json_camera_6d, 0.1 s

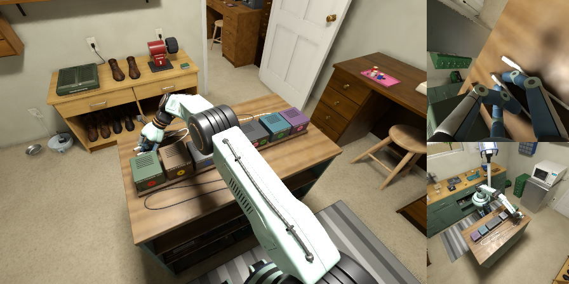R -311 43 829, -58 75 33, 64 18 74, 26, tips 0 28 102, 15 9 147, -15 8 147. Base. Camera 1527, 0 -67 -75
{"arm": {"position": [-0.311, 0.043, 0.829], "rotation": [-0.498, -0.643, 0.582, 0.644, 0.175, 0.744], "gripper": 0.026, "thumb": [0.000, 0.028, 0.102], "index": [0.015, 0.009, 0.147], "middle": [-0.015, 0.008, 0.147]}, "base": [0.000, 0.000, 0.000]}

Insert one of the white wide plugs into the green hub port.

{"arm": {"position": [-0.311, 0.045, 0.832], "rotation": [-0.499, -0.643, 0.581, 0.644, 0.174, 0.745], "gripper": 0.026, "thumb": [0.000, 0.028, 0.101], "index": [0.015, 0.008, 0.147], "middle": [-0.016, 0.008, 0.146]}, "base": [0.000, 0.000, 0.000]}
